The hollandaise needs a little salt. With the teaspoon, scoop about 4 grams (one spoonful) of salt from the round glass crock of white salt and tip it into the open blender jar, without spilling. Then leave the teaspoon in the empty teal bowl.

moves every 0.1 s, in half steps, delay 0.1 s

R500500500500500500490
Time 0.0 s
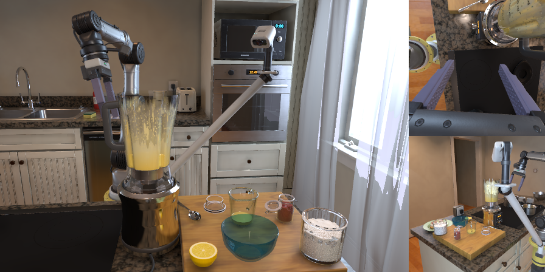C514 R438540448525595482500482402080e435498529

R502502501499494502500
R506508500496484505486
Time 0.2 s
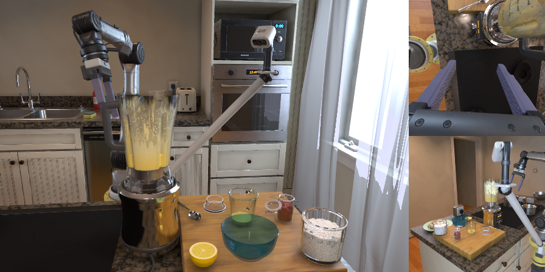C514 R439540448524595483502482402070e435498528

R514516502492466512500
R520524504488448519491
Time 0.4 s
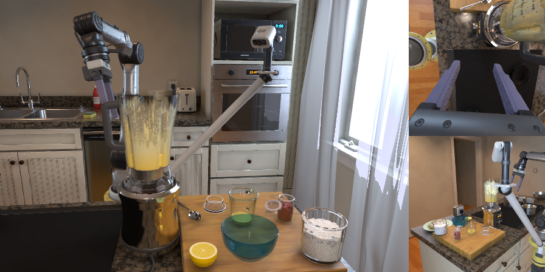C514 R440541448522596483514479403059e434498529

R526532503484430527500
R528538504480418532491
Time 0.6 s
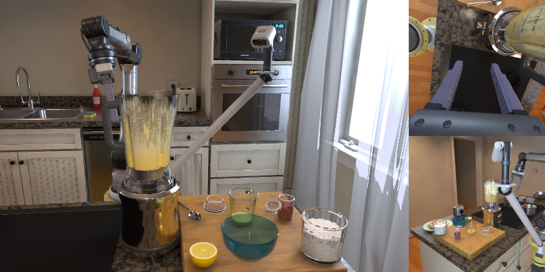C514 R443545448517597482540477411050e431498531

R528540504478412533500
R529540502478412533492
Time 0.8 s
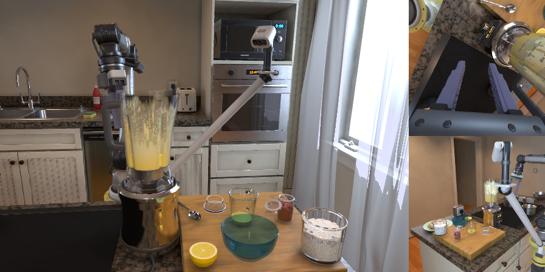C514 R446549449511597479570477432041e427499533

R528538504477412535500
R526538503475412536497
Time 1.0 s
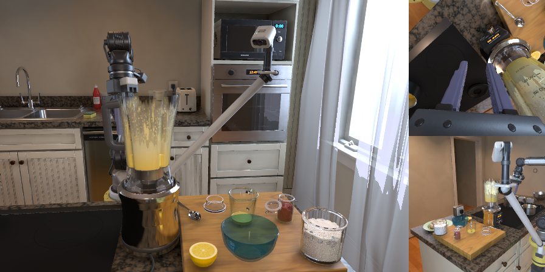C514 R450555449505596471594486469030e422500535

R525538501473414536500
R525538501473414536500
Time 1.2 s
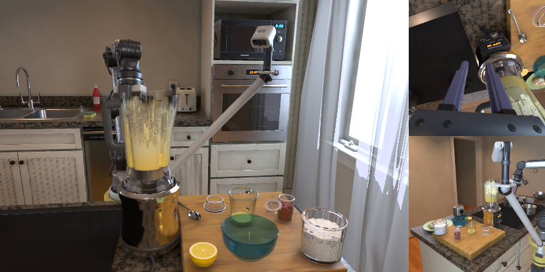C514 R452558449503594465600495494030e417502536

R525536501472414538500
R527534500472416538500
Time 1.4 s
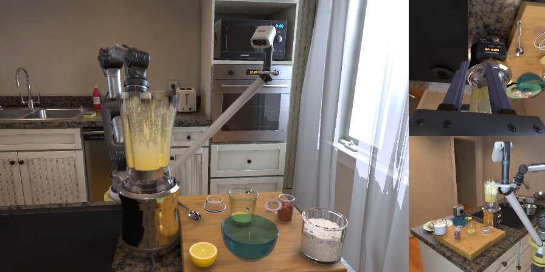C514 R454562449503590456596511527030e411503537

R529532500470416537500
R531530501470416539500
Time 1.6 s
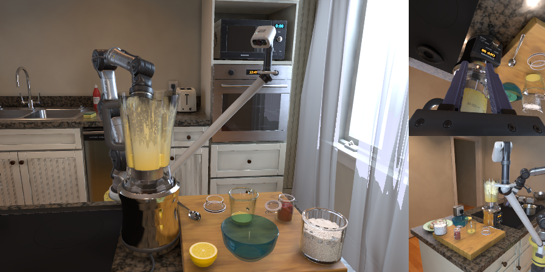C514 R458566449505585447580528553030e406505536

R535530502467418540500
R537530502467420540500
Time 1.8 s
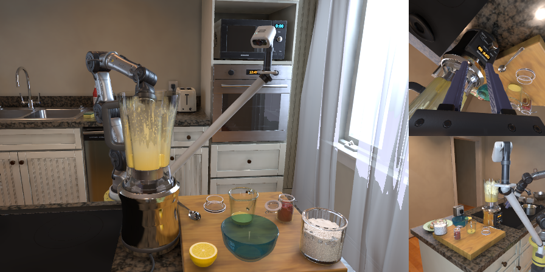C514 R461569449510579439554547570030e401507534

R539530503467420542500
R538528505466420546500
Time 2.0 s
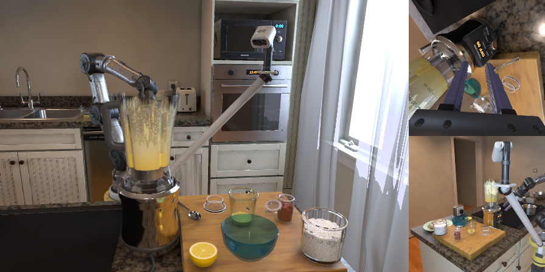C514 R466572449517573434522562575030e397508532

R540528505465422548500
R540528505465426548500e496510478
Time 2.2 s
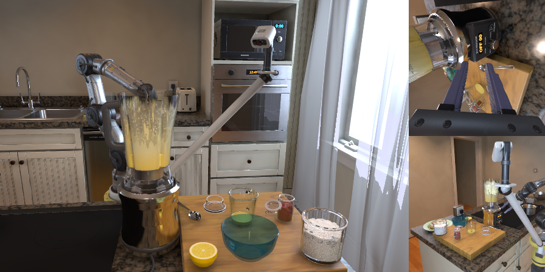C514 R470576450525568431488573567030e396508529

R540528505464428552500e501516482
R539528503463430556500e510510480
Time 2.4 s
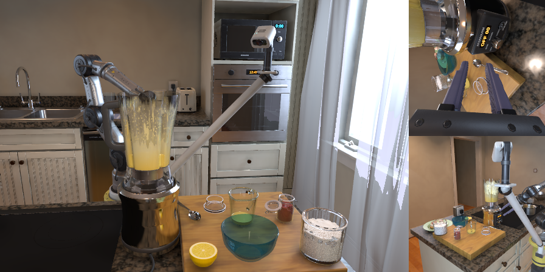C514 R474579451531564430457576549030e396510527

R536528498460432557500e522500481
R535530496460434559500
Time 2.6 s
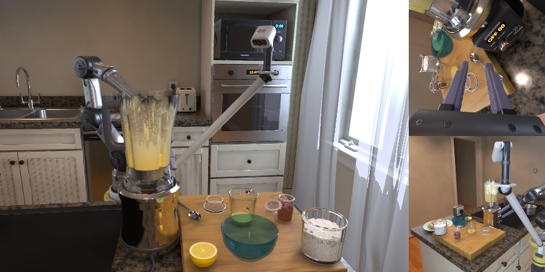C514 R478582450536560429431569523030e398510524

R531530492461438562500
R531530488459440563500
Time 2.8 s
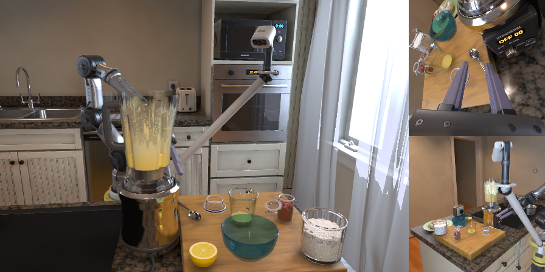C514 R483586449539558429412546489030e403509522

R527530485461444562500
R523526486465452554500
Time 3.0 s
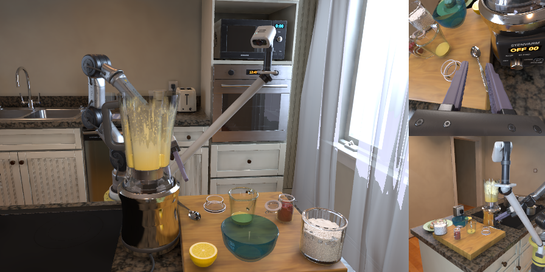C514 R485589448541557429409527470030e408508519

R516520488474464540500
R510514493482478526500
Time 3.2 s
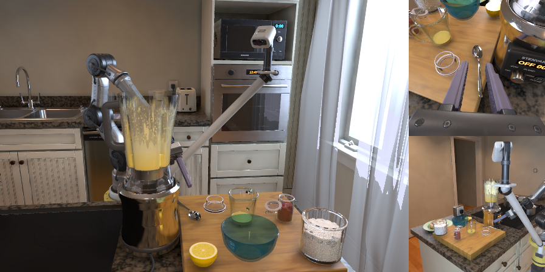C514 R487591447541557429411508455030e412508518

R506506495490488514500
R502502499
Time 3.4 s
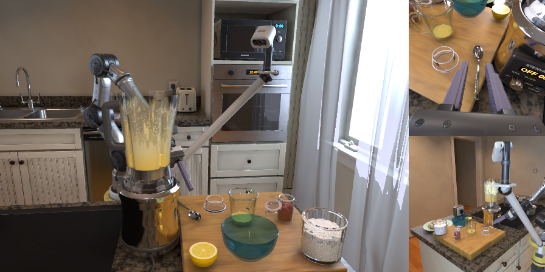C514 R488592446542556428413501450030e414508517

R500500500499500502500
hold
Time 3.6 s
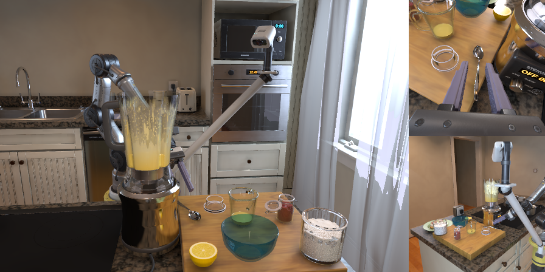C514 R488592446541556428414500450030e414508517

hold
R500502500501500498493
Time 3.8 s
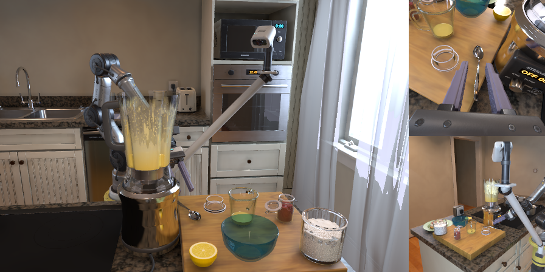C514 R488592446541556428413500450030e414508517

R501506498502500492500
R499514496505498489493
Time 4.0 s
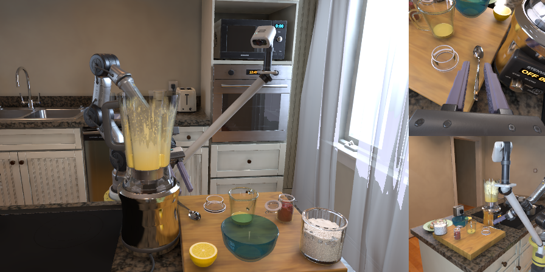C514 R488593446543556429414503450018e414509517

R497524495511498484500
R499532496512498479500
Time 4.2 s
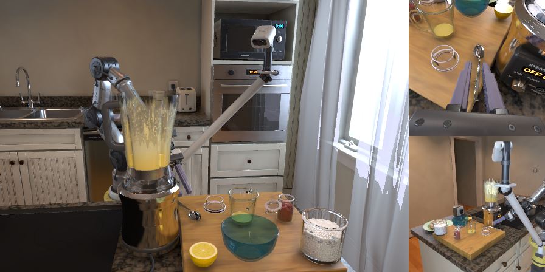C514 R488595446546556431414509449018e413513520

R499536496512496481500
R497534495510498486500
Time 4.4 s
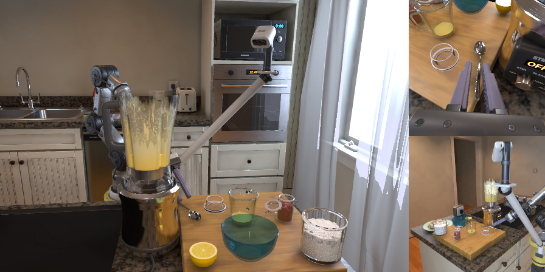C514 R488599445552555434416518449018e411523526

R497526497506500493500
R500516500
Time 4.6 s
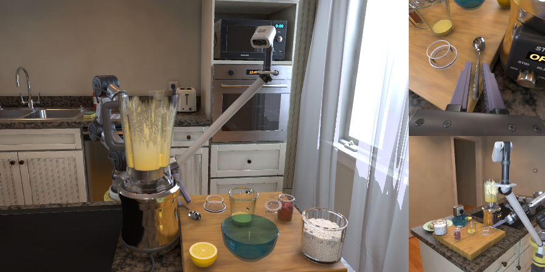C514 R487602445553555436417521449018e410529529

R500508500
hold
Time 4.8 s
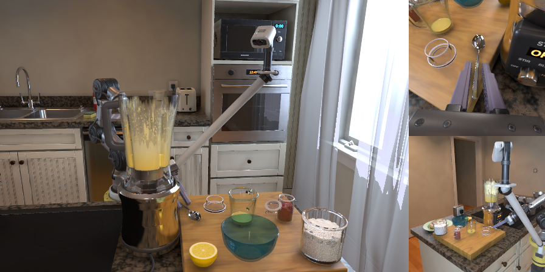C514 R487602445553555435417521449018e410530529

hold
R500506500500500500483
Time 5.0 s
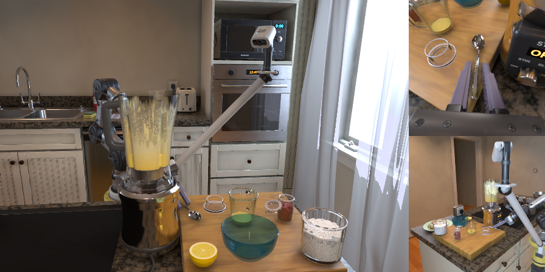C514 R487602445553555435417521449017e410530529

hold
hold
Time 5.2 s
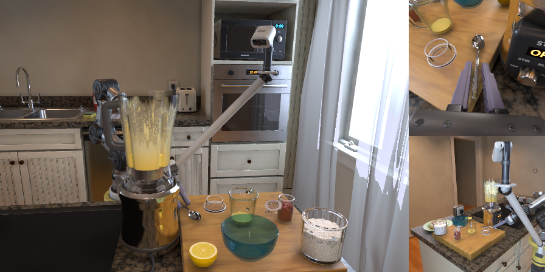C514 R487603444553554435417521449007e410530529

hold
hold
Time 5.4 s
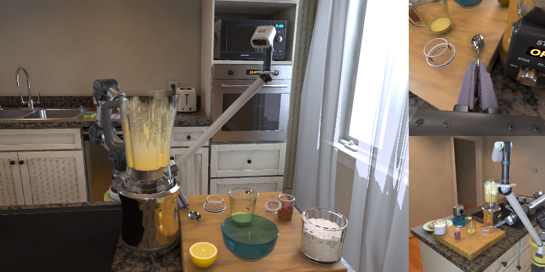C514 R487603444553554435417521449006e410530529

hold
R501496502
R501488502
R507470498
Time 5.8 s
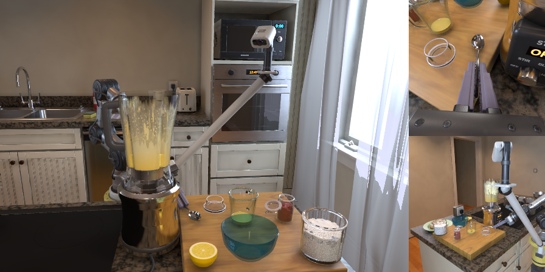C514 R487602445553555436417521449006e410529529

R514456494501498502500
R522444490
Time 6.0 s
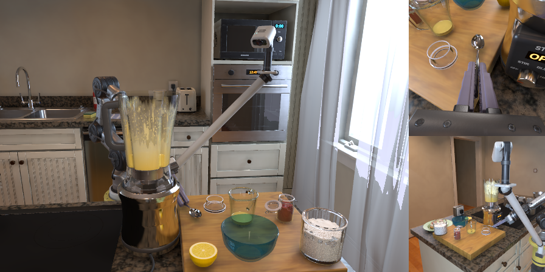C514 R488598444553555436417521449006e411523527

R529436486501500502500
R534434485501500504500
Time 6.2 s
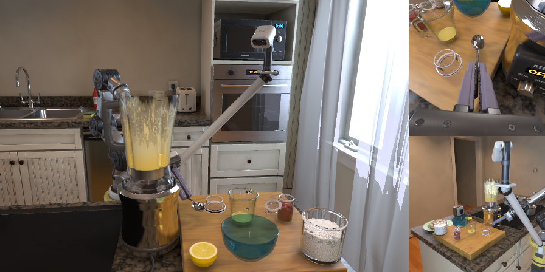C514 R491592443553556437417521449006e414514523

R536438483501498504500
R534442483
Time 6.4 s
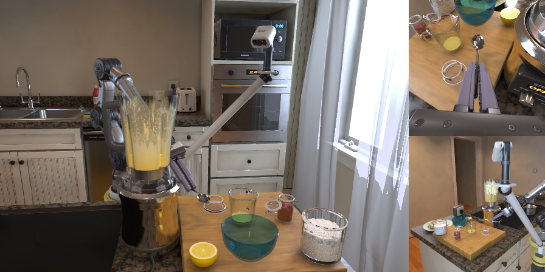C514 R495585441552558437416519449006e418505519

R532448484499500502500
R534458485501500504500
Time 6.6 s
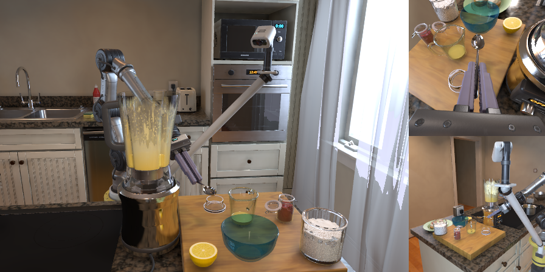C514 R498579440552558437416519448006e420500517

R539466482502498507500
R544474477502498507500
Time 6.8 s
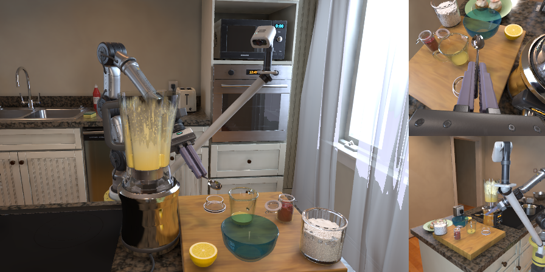C514 R502575438550560438416517448006e424496513

R551480475502498507500
R558482473502498509500
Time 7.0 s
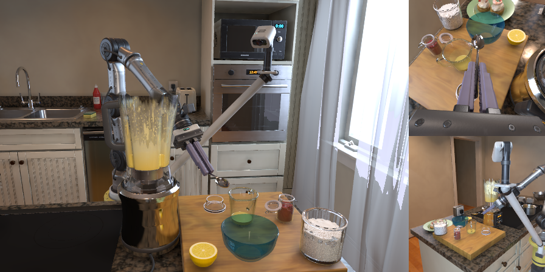C514 R507573435549562439416515448006e428495510

R563484470503496511500
R570486468503496511500
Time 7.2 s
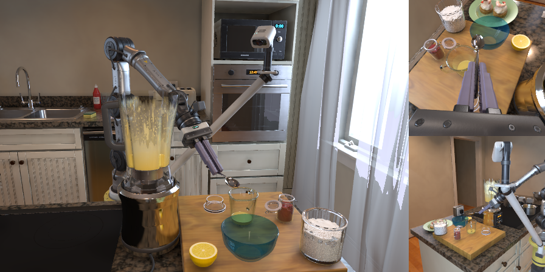C514 R514572432547565440416512448006e434495505

R577484464504496514500
R583484460504496516500
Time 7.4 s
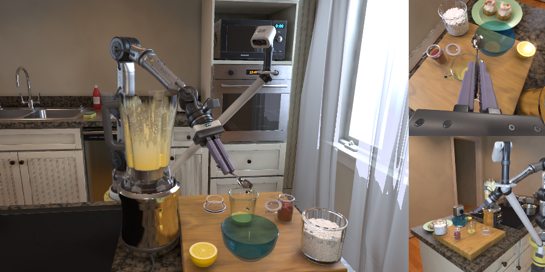C514 R521570429544568442416509447006e442495501

R587484459504496516500
R592484456506496516500
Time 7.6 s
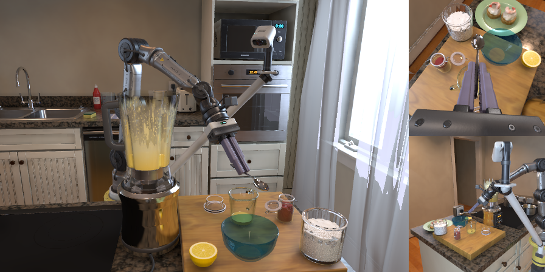C514 R533568423540573444416504445006e451498495

R592484456506496516500
R585484460504496514500
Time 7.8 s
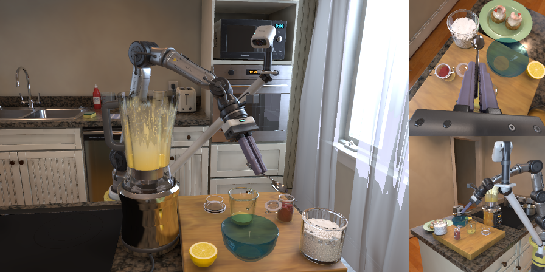C514 R543567418535577447417500444006e461502489

R572486467503496511500
R553490476502498507500
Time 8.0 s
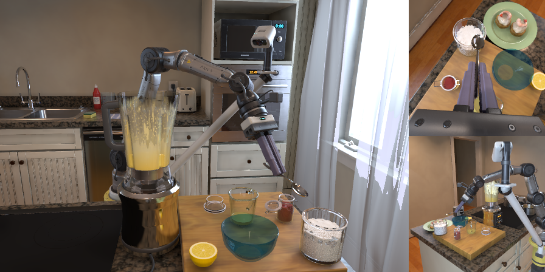C514 R550565415533579448418497443006e470506484

R532492484
R515494492500500500500
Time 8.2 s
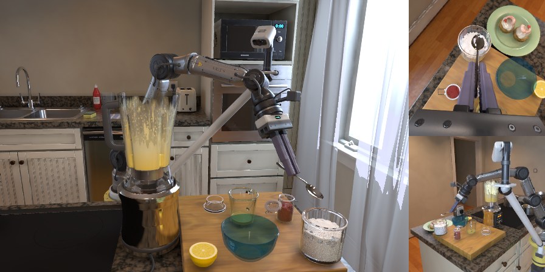C514 R555565413531580449418496443006e474509482

R505498497
hold
